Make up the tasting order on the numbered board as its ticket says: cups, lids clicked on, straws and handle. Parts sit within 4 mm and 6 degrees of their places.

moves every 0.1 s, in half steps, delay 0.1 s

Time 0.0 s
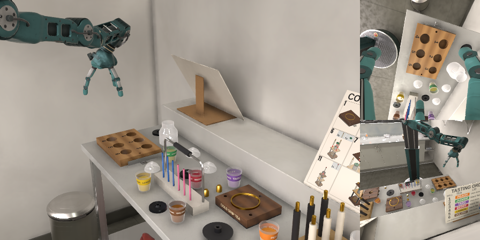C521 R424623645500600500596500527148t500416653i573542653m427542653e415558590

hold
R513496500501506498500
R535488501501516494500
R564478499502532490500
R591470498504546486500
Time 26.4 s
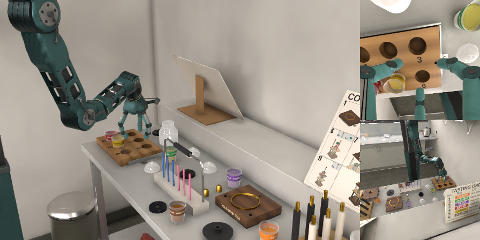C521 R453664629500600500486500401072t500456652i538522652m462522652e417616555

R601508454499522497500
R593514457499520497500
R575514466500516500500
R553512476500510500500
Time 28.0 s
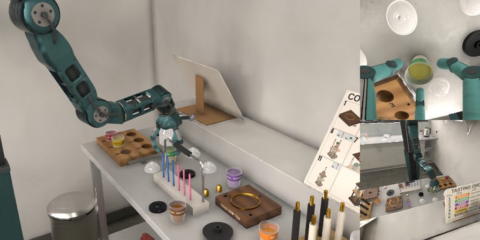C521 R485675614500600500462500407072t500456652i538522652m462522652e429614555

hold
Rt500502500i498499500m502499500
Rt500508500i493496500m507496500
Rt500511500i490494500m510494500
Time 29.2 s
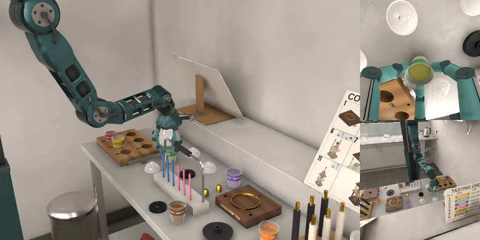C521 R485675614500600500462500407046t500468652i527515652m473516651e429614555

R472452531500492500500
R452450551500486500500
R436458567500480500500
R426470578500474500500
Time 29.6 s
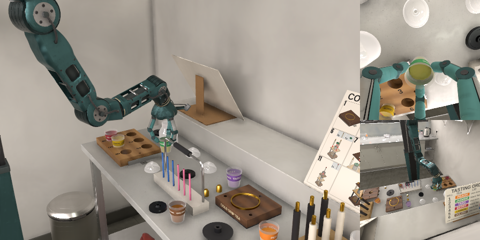C521 R479666620500600500467500405046t500469652i527515652m473516651e427613557

R424482584500470500500
R422492583500470500500
R427502576500474500500
R437510565500480500500
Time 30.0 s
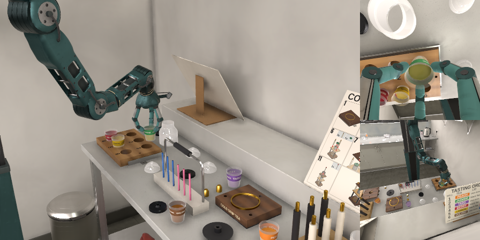C521 R463661638501600500488500401046t500469652i527515652m473516651e424611566

R453512549502486501500
R470510532502492501500
R486506516502496501500
hold
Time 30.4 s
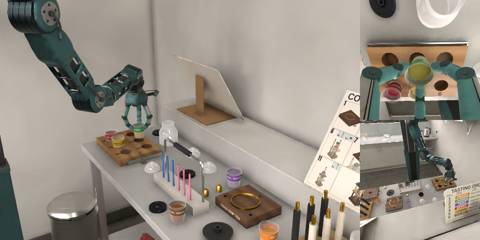C521 R452664650501600499500499400046t500469652i527515652m473516651e422608573

R500498500
hold
hold
hold
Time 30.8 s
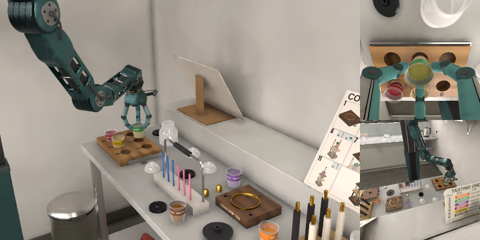C521 R452664650501600500500500400046t500469652i527515652m473516651e422608573

hold
hold
R501514498501500503500
R500526500
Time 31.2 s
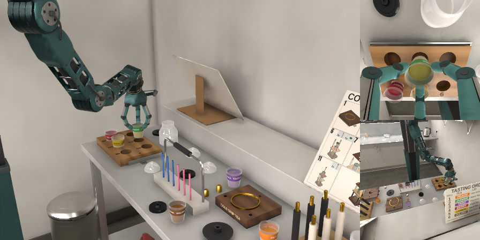C521 R451664650501600500500500400046t500469652i527515652m473516651e422608573

R500530500
R502530501
R500528500
R501524498
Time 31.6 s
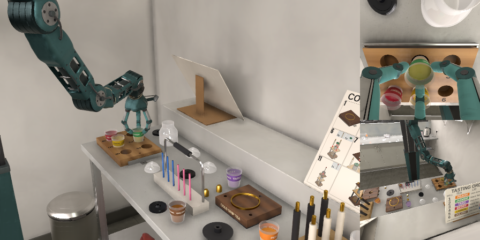C521 R451669650499600500500500400046t500469652i527515652m473516651e423608573

R501514498
hold
hold
Rt500506498i493496498m507496498
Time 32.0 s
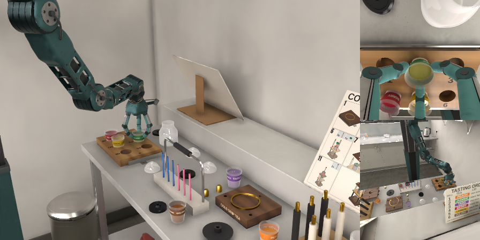C521 R452673650499600501500501400046t500469652i527515652m473516651e423608574

Rt500502499i498498499m502499499
Rt500499500i501500500m499500500
Rt500499500i501501500m499501500
Rt500498500i502501500m499501500
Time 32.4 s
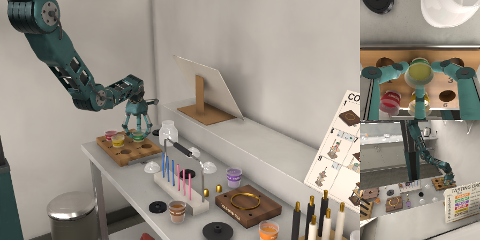C521 R452673650499600501500501400047t500468652i527516652m472516651e423608573

Rt500498500i502501500m498501500
Rt500494500i505503500m495503500
Rt500490500i509505500m491505500
Rm492504501
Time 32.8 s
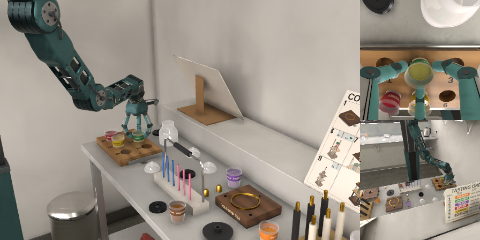C521 R452673650499600501500501400052t500465652i529517652m470517652e423608573

hold
Rt500498501
hold
hold
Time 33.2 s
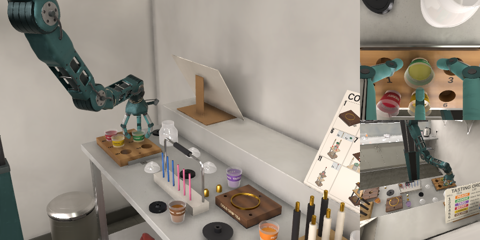C521 R452673650499600501500501400071t500456652i537522652m463522652e423608573

Ri501500501
R500496500
R499484497
R500470491500502500500
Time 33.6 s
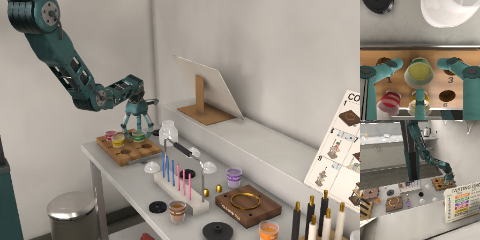C521 R452673650499600501500501400072t500456653i538522653m462522653e423608573

R500464467500506500500
R500466438500512500500
R499474407500518500500
R498478385501524498500
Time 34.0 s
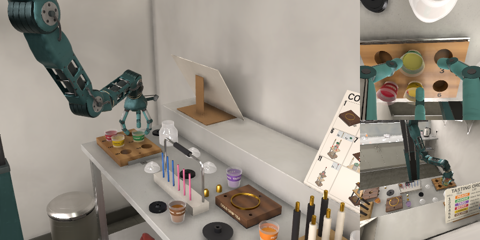C521 R452666643500600501495501400072t500456653i539522653m462522653e420612566

R499484374499528497500
R501488375498530499500
R503492376498532499500
R505494375497534497500
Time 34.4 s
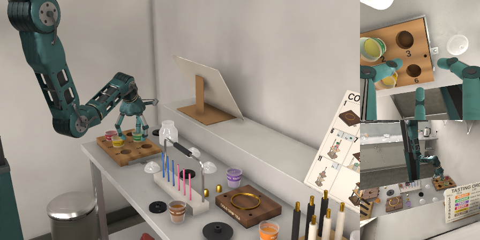C521 R452662617501600502476502403072t500456653i539522653m462522653e411620545

R507496375497536497500
R510496374499538497500
R514498374497538497500
R520498377497538497500
